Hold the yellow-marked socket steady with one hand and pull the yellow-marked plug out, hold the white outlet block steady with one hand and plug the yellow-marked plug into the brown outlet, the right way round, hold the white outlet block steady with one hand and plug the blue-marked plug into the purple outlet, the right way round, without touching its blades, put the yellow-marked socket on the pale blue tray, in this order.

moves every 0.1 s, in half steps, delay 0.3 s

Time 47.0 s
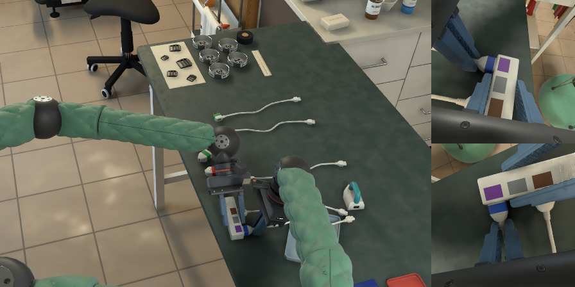C544 R539806486467594492482502598007e552721367 L526804489516567427402501479034e391767546

R486498499500498503500 L504496502500496497500
R490498500 L500496500499498498500
R494498499500500500500 L497496500500500500500
R497498500 L496496498500502500500
R500498500 L493496498500504500500
R501496502500500497500
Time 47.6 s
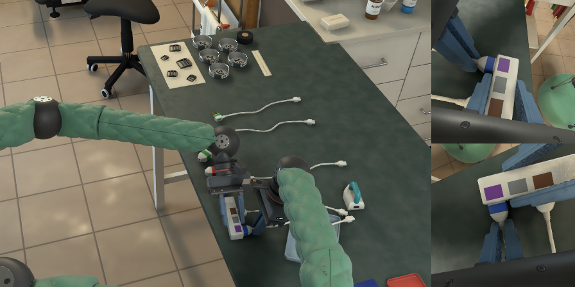C544 R539806486467594492481502598007e552721367 L525804489515566427402500480034e391767546

R503496500 L493496498
hold
hold
R502496499e501496517
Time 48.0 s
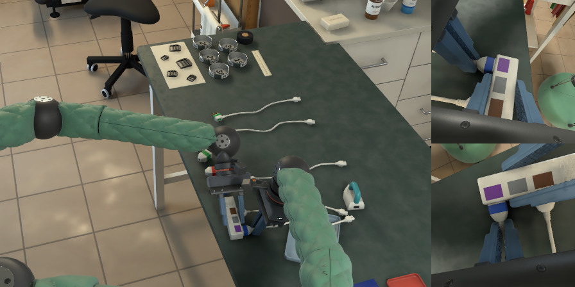C544 R539807486467594492481502598007e552721367 L525804489515567427402501481034e391767546

R500496500500500500510e501498520 L496496498498502501510
R500496500500500500509 L496496498498502501507
hold
hold
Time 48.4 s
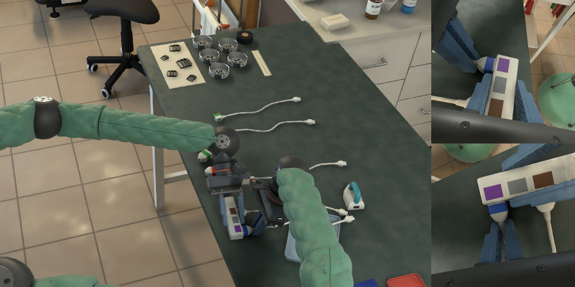C544 R539807486467594492482502598007e552720367 L525804489515567427402501481034e391767546

R497496500 L496496501
R500490500 L495490507
R503482500 L494482515
R506468501 L492470528e507482502
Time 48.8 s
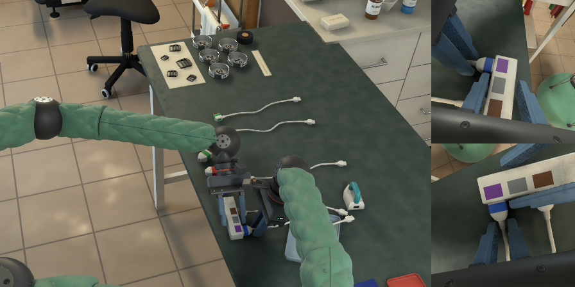C544 R539807486467594492482502598016e552720368 L525804489514566426402500482041e391767546

R507456505 L489460537
R505440516 L481444544
R502432527500498500528 L473438540500500500531
R492430548500496500500 L463436533
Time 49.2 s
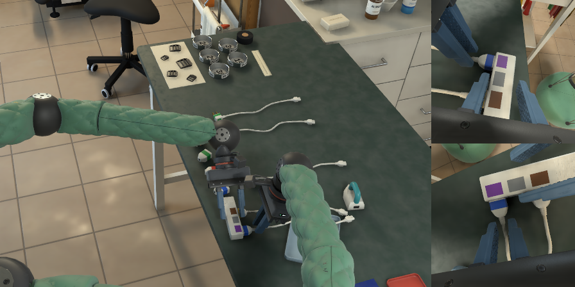C544 R541802486467594492482502598016e552719367 L524800493514566426402500482041e390765547

R481436565500496503500 L455440524
R471446581500496503500e498484595 L449450513e472482523
R467456592500494503500e493488609 L444456507
R461468594498494501500e488492615 L441466504
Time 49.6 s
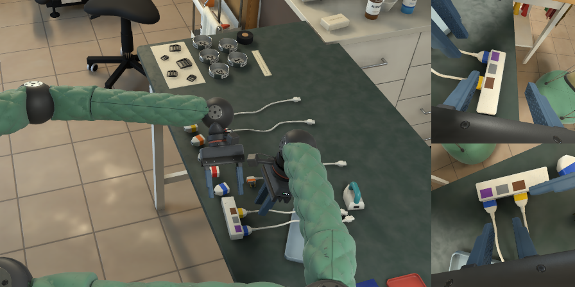C544 R540789494467594492480502598039e552715372 L518788501514566427402500481072e385759553

R459476595500496503500e484500614 L442472501
R457480599501496502500e480506617 L443474497
R459484598501496502500e474504617 L448478496
R455488599501496502500 L449482495
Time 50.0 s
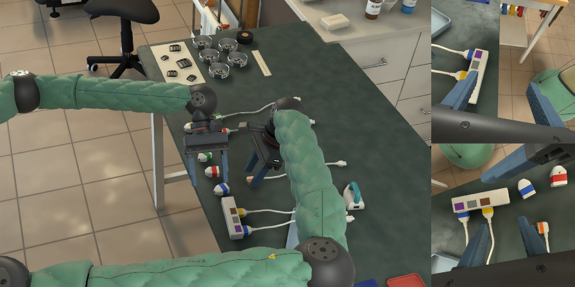C544 R534781513465593489476502597044e551712390 L507781503514566427402500481072e375756559

R458492597501496502500 L451488494
R455494599500496503500 L454488494500502500500
R455500599500496503500e452518622 L457492491
R453504598501496502500e447516621 L463496489
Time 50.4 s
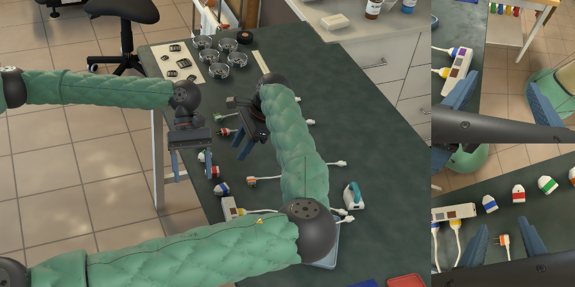C544 R525779534464593489473501596044e547711411 L496777502514566427402500481072e366756564

R452504599501494502500e438518623 L466498487
R454510595 L474504487
R452514596501496502500 L480504485
R451524592501496502500 L487504487
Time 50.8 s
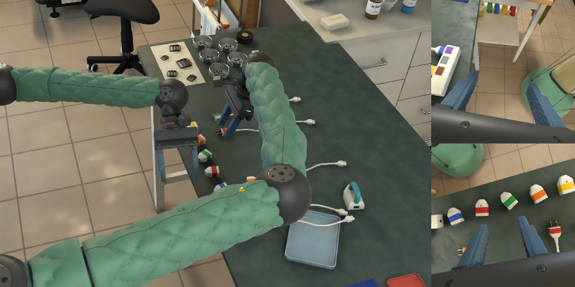C544 R516780556462592487470501595044e538712434 L488776500513566426402500482072e358756566

R452532583501494502500e416538612 L491504492
R456536570501496502500 L495502494
R463536553501496502500
R476530530
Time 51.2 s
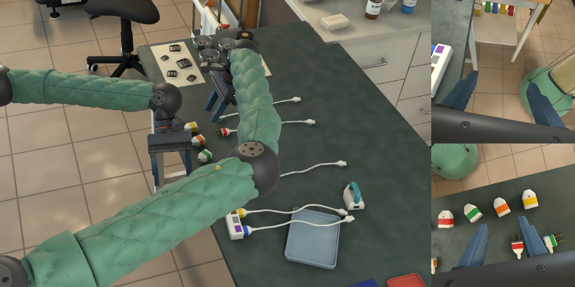C544 R506784576461591486467501594044e526717454 L485778498513566426402500482072e356757567

R483520517
R493510504
hold
R500496497500500500500
